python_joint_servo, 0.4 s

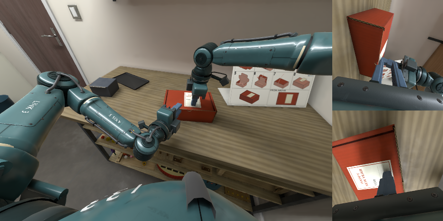R joints 112 12 -112 78 110 -74 -36, 526 -22 90, 11 3 -99, -99 -11 -11, 0. L joints 89 32 -118 136 -16 -88 21, 450 40 107, 95 -31 -10, 11 1 99, 20. Torso joints 267. Base. Head 12 42. Camera 111 18 401, 73 16 -67, 21 -98 0
right.servo_j([1.952, 0.202, -1.959, 1.362, 1.925, -1.292, -0.623])
right.gripper.move(0.000)
left.servo_j([1.562, 0.561, -2.056, 2.378, -0.284, -1.532, 0.371])
left.gripper.move(0.020)
torso.move(0.267)
base.move(0.000, 0.000, 0.000)
head.move(0.211, 0.734)

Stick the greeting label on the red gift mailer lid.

right.servo_j([1.930, 0.200, -1.964, 1.360, 1.910, -1.278, -0.621])
left.servo_j([1.562, 0.561, -2.056, 2.375, -0.282, -1.528, 0.372])
head.move(0.210, 0.732)
